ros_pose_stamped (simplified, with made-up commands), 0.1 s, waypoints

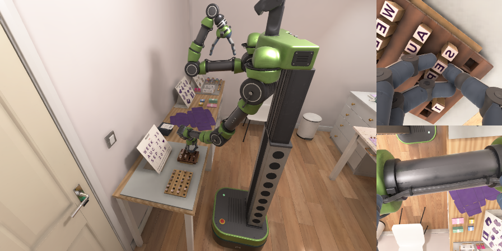R 266 -214 1587, 0 0 -100, 100 0 0, 126, tips 0 -75 146, 12 74 147, -12 74 147. L 454 -66 853, 4 -1 -100, -88 -48 -3, 0, tips 0 12 145, 12 -11 145, -12 10 129. Base. Camera 211 986 1831, 20 -81 -56, -98 -22 -3
right_pose: {position: {x: 0.2661, y: -0.2140, z: 1.5871}, orientation: {x: -0.707, y: -0.707, z: 0.001, w: 0.001}}
right_gripper: {position: 0.1261}
right_thumb: {thumb_x: 0.0000, thumb_y: -0.0748, thumb_z: 0.1456}
right_index: {index_x: 0.0115, index_y: 0.0736, index_z: 0.1467}
right_middle: {middle_x: -0.0115, middle_y: 0.0736, middle_z: 0.1467}
left_pose: {position: {x: 0.4540, y: -0.0657, z: 0.8529}, orientation: {x: -0.859, y: 0.512, z: -0.021, w: 0.005}}
left_gripper: {position: 0.0000}
left_thumb: {thumb_x: 0.0000, thumb_y: 0.0118, thumb_z: 0.1450}
left_index: {index_x: 0.0115, index_y: -0.0114, index_z: 0.1453}
left_middle: {middle_x: -0.0115, middle_y: 0.0103, middle_z: 0.1288}
base: {forward: 0.0000, left: 0.0000, turn_left: 0.000}

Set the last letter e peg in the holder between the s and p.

right_pose: {position: {x: 0.2659, y: -0.2133, z: 1.5873}, orientation: {x: -0.707, y: -0.707, z: 0.000, w: 0.000}}
left_pose: {position: {x: 0.4539, y: -0.0658, z: 0.8522}, orientation: {x: -0.859, y: 0.512, z: -0.021, w: 0.005}}
left_thumb: {thumb_x: 0.0000, thumb_y: 0.0168, thumb_z: 0.1450}
left_index: {index_x: 0.0115, index_y: -0.0144, index_z: 0.1453}
left_middle: {middle_x: -0.0115, middle_y: 0.0121, middle_z: 0.1283}
base: {forward: -0.0002, left: 0.0003, turn_left: 0.000}
